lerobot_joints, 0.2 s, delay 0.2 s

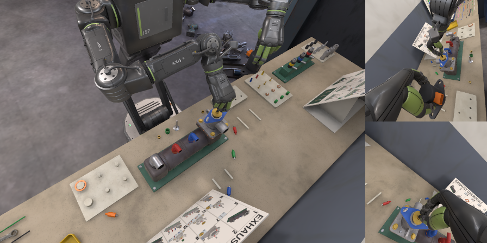R joints 87 16 -78 98 52 -94 76, 521 11 249, 0 0 -100, 100 0 0, 0, tips 15 39 124, 23 50 125, 6 55 126, -10 41 61, -21 41 54. L joints 79 59 -49 109 91 -84 4, 462 226 333, 0 1 -100, -71 70 0, 45, tips 16 -15 124, 24 -75 125, 7 -75 125, -10 -43 56, -22 -42 51. Torso joints 442. Base. Camera 769 -378 821, -40 35 -85, 58 81 6
{"right_j1.pos": 86.9, "right_j2.pos": 15.8, "right_j3.pos": -77.7, "right_j4.pos": 97.7, "right_j5.pos": 51.9, "right_j6.pos": -94.2, "right_j7.pos": 76.0, "right_grip.pos": 0, "right_thumb_x.pos": 15.4, "right_thumb_y.pos": 38.6, "right_thumb_z.pos": 124.4, "right_index_x.pos": 23.2, "right_index_y.pos": 50.4, "right_index_z.pos": 125.0, "right_middle_x.pos": 6.5, "right_middle_y.pos": 54.8, "right_middle_z.pos": 126.0, "right_ring_x.pos": -9.7, "right_ring_y.pos": 40.7, "right_ring_z.pos": 60.5, "right_little_x.pos": -21.3, "right_little_y.pos": 40.6, "right_little_z.pos": 54.5, "left_j1.pos": 78.5, "left_j2.pos": 58.9, "left_j3.pos": -49.1, "left_j4.pos": 109.1, "left_j5.pos": 91.5, "left_j6.pos": -84.4, "left_j7.pos": 3.8, "left_grip.pos": 46, "left_thumb_x.pos": 15.7, "left_thumb_y.pos": -15.5, "left_thumb_z.pos": 124.4, "left_index_x.pos": 24.1, "left_index_y.pos": -74.8, "left_index_z.pos": 125.0, "left_middle_x.pos": 6.7, "left_middle_y.pos": -75.2, "left_middle_z.pos": 124.9, "left_ring_x.pos": -10.0, "left_ring_y.pos": -43.2, "left_ring_z.pos": 55.8, "left_little_x.pos": -21.7, "left_little_y.pos": -41.6, "left_little_z.pos": 50.7, "t1.pos": 441.7, "forward.pos": 0.0, "left.pos": 0.0, "turn_left.pos": 0.0}

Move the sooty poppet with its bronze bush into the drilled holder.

{"right_j1.pos": 90.0, "right_j2.pos": 15.4, "right_j3.pos": -76.3, "right_j4.pos": 96.7, "right_j5.pos": 55.0, "right_j6.pos": -95.8, "right_j7.pos": 74.9, "right_grip.pos": 0, "right_thumb_x.pos": 15.4, "right_thumb_y.pos": 42.1, "right_thumb_z.pos": 123.3, "right_index_x.pos": 22.9, "right_index_y.pos": 49.6, "right_index_z.pos": 124.5, "right_middle_x.pos": 6.2, "right_middle_y.pos": 51.7, "right_middle_z.pos": 123.8, "right_ring_x.pos": -9.8, "right_ring_y.pos": 40.9, "right_ring_z.pos": 60.4, "right_little_x.pos": -21.0, "right_little_y.pos": 40.6, "right_little_z.pos": 54.3, "left_j1.pos": 78.5, "left_j2.pos": 59.0, "left_j3.pos": -49.1, "left_j4.pos": 109.2, "left_j5.pos": 91.5, "left_j6.pos": -84.4, "left_j7.pos": 3.9, "left_grip.pos": 31, "left_thumb_x.pos": 17.9, "left_thumb_y.pos": -42.5, "left_thumb_z.pos": 118.3, "left_index_x.pos": 22.5, "left_index_y.pos": -61.5, "left_index_z.pos": 122.2, "left_middle_x.pos": 6.2, "left_middle_y.pos": -61.7, "left_middle_z.pos": 120.9, "left_ring_x.pos": -10.1, "left_ring_y.pos": -43.4, "left_ring_z.pos": 55.6, "left_little_x.pos": -21.3, "left_little_y.pos": -41.6, "left_little_z.pos": 50.6, "t1.pos": 443.1, "forward.pos": 0.0, "left.pos": 0.0, "turn_left.pos": 0.0}
